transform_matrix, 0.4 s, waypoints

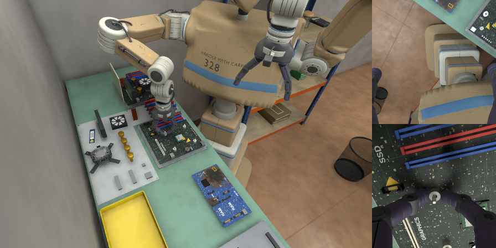R 309 -169 25, 0 0 -100, -64 77 0, 14, tips 0 -14 146, 0 16 146. L 279 154 352, 0 0 -100, 0 -100 0, 126, tips 0 75 146, 0 -74 147. Base. Camera 846 180 719, -64 -30 -71, -45 89 3
right matrix: -0.768 -0.640 0.001 0.309 -0.640 0.768 0.004 -0.169 -0.003 0.003 -1.000 0.025; gripper: 0.014; thumb: 0.000 -0.014 0.146; index: 0.000 0.016 0.146
left matrix: 1.000 -0.001 -0.001 0.279 -0.001 -1.000 0.001 0.154 -0.001 -0.001 -1.000 0.352; gripper: 0.126; thumb: 0.000 0.075 0.146; index: 0.000 -0.074 0.147
base: 0.000 0.000 0.000

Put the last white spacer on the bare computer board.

right matrix: -0.768 -0.640 0.001 0.309 -0.640 0.768 0.004 -0.170 -0.003 0.003 -1.000 0.031; gripper: 0.064; thumb: 0.000 -0.046 0.144; index: 0.000 0.046 0.145
left matrix: 1.000 -0.001 -0.002 0.279 -0.001 -1.000 0.001 0.154 -0.002 -0.001 -1.000 0.352
